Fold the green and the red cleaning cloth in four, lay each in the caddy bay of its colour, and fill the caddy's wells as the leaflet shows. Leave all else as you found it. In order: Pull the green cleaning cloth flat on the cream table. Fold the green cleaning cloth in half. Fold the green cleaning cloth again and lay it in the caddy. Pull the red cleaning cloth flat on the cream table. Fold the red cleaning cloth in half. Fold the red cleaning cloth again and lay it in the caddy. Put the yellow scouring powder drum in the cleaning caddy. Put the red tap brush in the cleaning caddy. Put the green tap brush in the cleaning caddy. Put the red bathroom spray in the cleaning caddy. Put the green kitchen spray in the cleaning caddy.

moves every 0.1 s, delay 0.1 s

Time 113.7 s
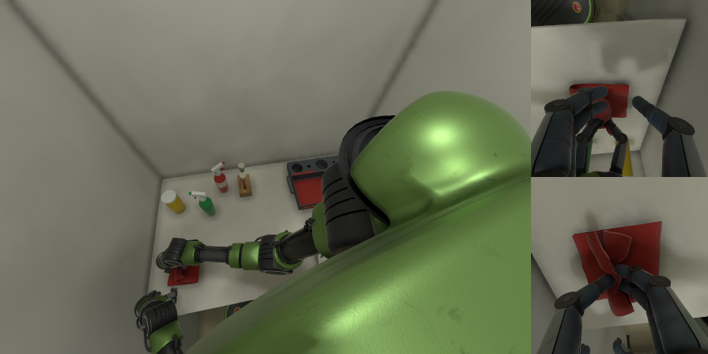C557 R406732283500600500599500510000t500486644i512502646m488502646e506653278 L401723255490595531401490496034t500526646i512475646m488475647e475647174 E462557

R494513499
hold
hold
hold
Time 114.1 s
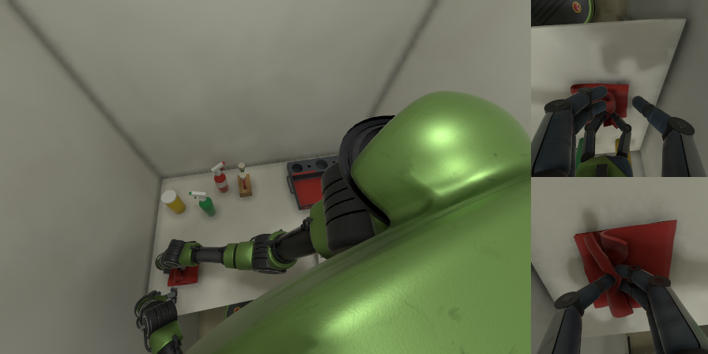C557 R404736283500600500599500510000t500486644i512502646m488502646e503652278 L401723255490595531401490496034t500526646i512475646m488475647e475647174 E462557

hold
R501500500
Rt500526485i500481488m500481488
R501499500t500508495i500501497m500501497
Rt500485501i500524501m500524501
R501498500t500476502i500526501m500528501
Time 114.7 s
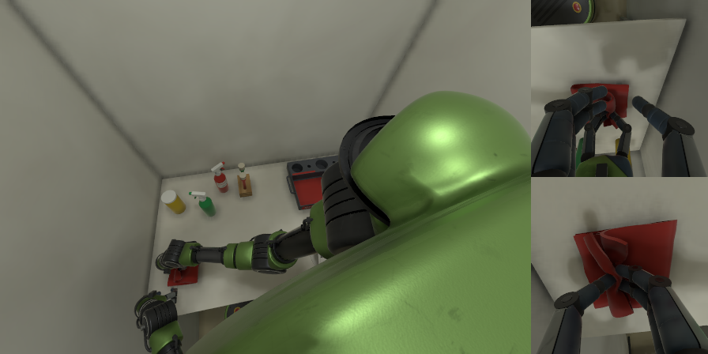C557 R404736283500600500599500510000t500487644i512504646m488504646e503652278 L401723255490595531401490496034t500526646i512475646m488475647e475647174 E462557

R501498500t500474502i500531500m500532500
R501497500t500486501i500518500m500518500
Rt500496500i500508500m500507500
R501497499t500501500
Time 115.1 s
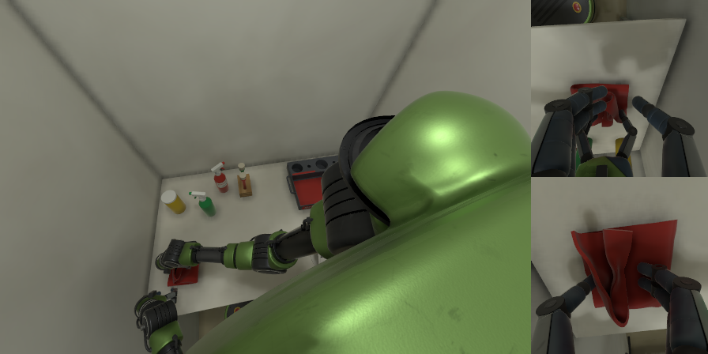C557 R404735283500600500599500510058t500462646i512536647m488536647e504652278 L401723255490595531401490496034t500526646i512475646m488475647e475647174 E462557

R501490499
R501477500
R506469500
R514469501500499500500
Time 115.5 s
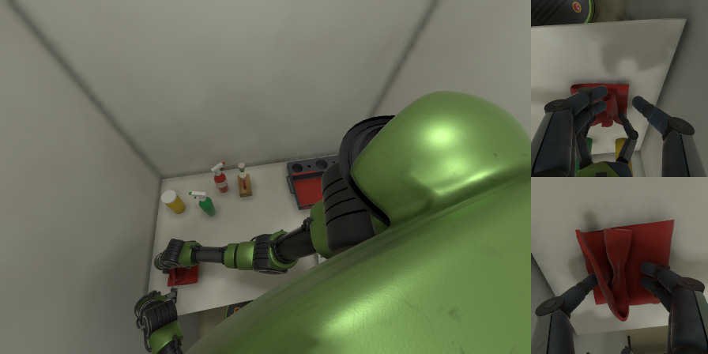C557 R404733283500600500599500510057t500463646i512536647m488536647e505652278 L401723255490595531401490496034t500526646i512475646m488475647e475647174 E462557

R528479502499498500500
R542491504499497500500
R543499504499497500500
R530501502
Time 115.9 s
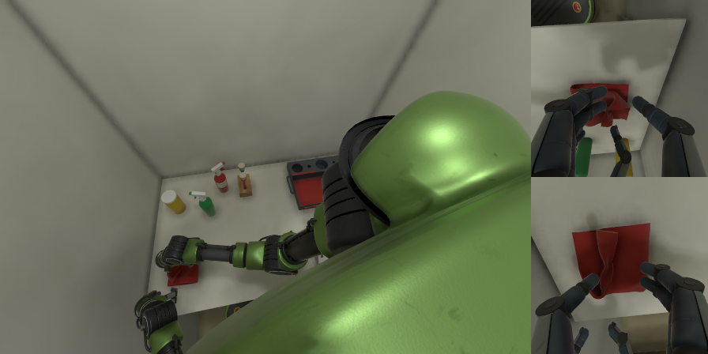C557 R413725284499600500599501512057t500463646i512536647m488536647e518656277 L401723255490595531401490496034t500526646i512475646m488475647e475647174 E462557

R514500501
hold
hold
hold
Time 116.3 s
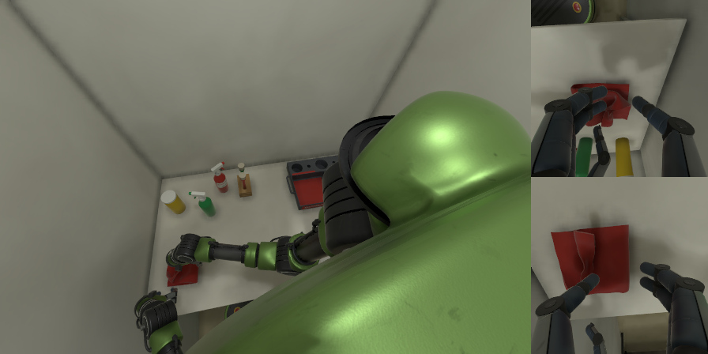C557 R418725284499600499599501514057t500463646i512536647m488536647e521656277 L401723255490595531401490496034t500526646i512475646m488475647e475647174 E462557

hold
hold
hold
R502500500
